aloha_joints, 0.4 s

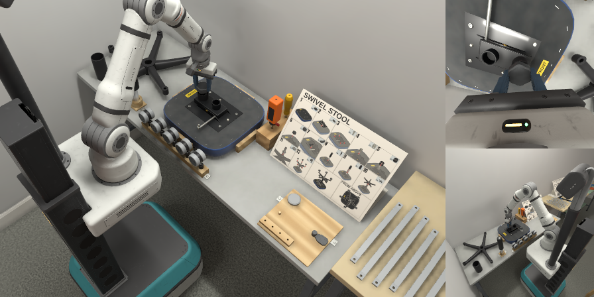R joints -13 34 111 -1 35 169, 548 109 831, 0 -1 -100, -42 91 -1, 43. Torso joints 454. Base. Camera -239 -814 1965, 43 44 -79, 72 -70 0
[-0.223, 0.594, 1.933, -0.011, 0.613, 2.941, 0.39, 0.454, 0.000, 0.000, 0.000]

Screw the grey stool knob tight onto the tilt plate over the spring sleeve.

[-0.221, 0.596, 1.929, 0.003, 0.620, 2.925, 0.53, 0.454, 0.000, 0.000, 0.000]
